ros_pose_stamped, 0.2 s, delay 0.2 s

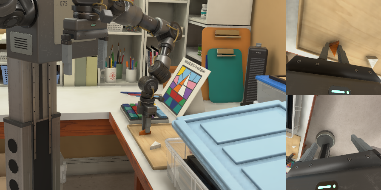R 512 -348 468, 0 0 -100, 0 -100 0, 110. L 185 404 31, 0 0 -100, 88 -48 0, 28. Base. Camera 1233 -1107 673, -56 79 -25, 81 59 5
right_pose: {position: {x: 0.5121, y: -0.3481, z: 0.4680}, orientation: {x: -1.000, y: 0.000, z: 0.000, w: 0.000}}
right_gripper: {position: 0.1100}
left_pose: {position: {x: 0.1855, y: 0.4036, z: 0.0310}, orientation: {x: 0.860, y: 0.510, z: 0.001, w: 0.000}}
left_gripper: {position: 0.0277}
base: {forward: 0.0000, left: 0.0000, turn_left: 0.000}

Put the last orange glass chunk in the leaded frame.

right_pose: {position: {x: 0.5119, y: -0.3478, z: 0.4681}, orientation: {x: -1.000, y: 0.000, z: 0.000, w: 0.000}}
left_pose: {position: {x: 0.1855, y: 0.4037, z: 0.0359}, orientation: {x: 0.860, y: 0.510, z: 0.001, w: 0.001}}
left_gripper: {position: 0.0000}
base: {forward: -0.0001, left: 0.0001, turn_left: 0.000}
